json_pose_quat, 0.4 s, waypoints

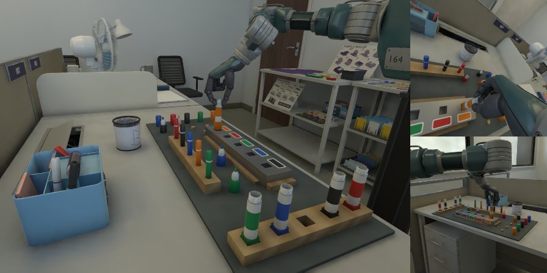R 501 -262 133, -1 1 -100, 82 -57 -2, 10, tips 15 37 125, 22 63 125, 4 62 124, -10 40 66, -22 39 59. Base. Camera 840 393 304, -38 -85 -36, -92 40 3
{"arm": {"position": [0.501, -0.262, 0.133], "rotation": [0.007, -0.887, -0.462, 0.003], "gripper": 0.010, "thumb": [0.015, 0.037, 0.125], "index": [0.022, 0.063, 0.125], "middle": [0.004, 0.062, 0.124], "ring": [-0.010, 0.040, 0.066], "little": [-0.022, 0.039, 0.059]}, "base": [0.000, 0.000, 0.000]}

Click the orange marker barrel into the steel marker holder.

{"arm": {"position": [0.501, -0.262, 0.124], "rotation": [0.009, -0.885, -0.465, 0.001], "gripper": 0.000, "thumb": [0.015, 0.055, 0.119], "index": [0.021, 0.056, 0.123], "middle": [0.004, 0.054, 0.120], "little": [-0.021, 0.039, 0.060]}}
